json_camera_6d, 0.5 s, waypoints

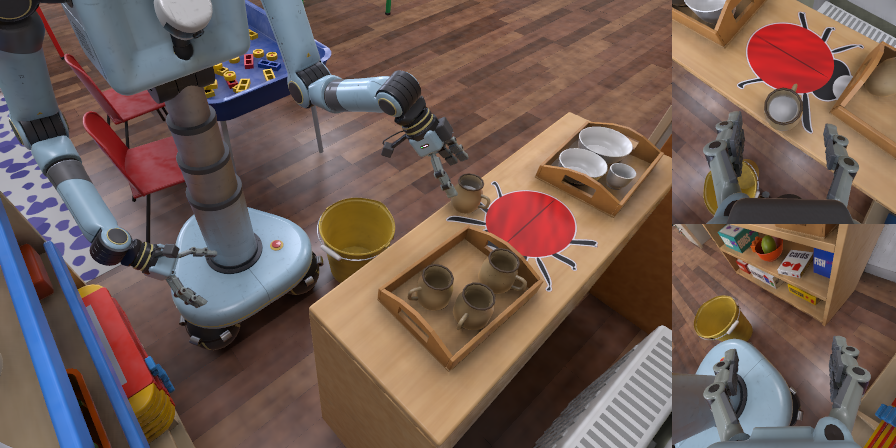R -306 133 1017, 76 38 53, -9 86 -49, 104. L 260 -101 906, 61 64 46, -29 73 -63, 94. Camera 1416, -1 -66 -75
{"right": {"position": [-0.306, 0.133, 1.017], "rotation": [0.642, -0.330, -0.692, -0.089, 0.865, -0.494], "gripper": 0.104}, "left": {"position": [0.260, -0.101, 0.906], "rotation": [0.736, -0.252, -0.629, -0.286, 0.725, -0.626], "gripper": 0.094}}

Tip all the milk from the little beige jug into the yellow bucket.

{"right": {"position": [-0.306, 0.133, 1.017], "rotation": [0.642, -0.330, -0.692, -0.089, 0.865, -0.494], "gripper": 0.104}, "left": {"position": [0.296, -0.059, 0.937], "rotation": [0.735, -0.255, -0.628, -0.287, 0.723, -0.628], "gripper": 0.094}}
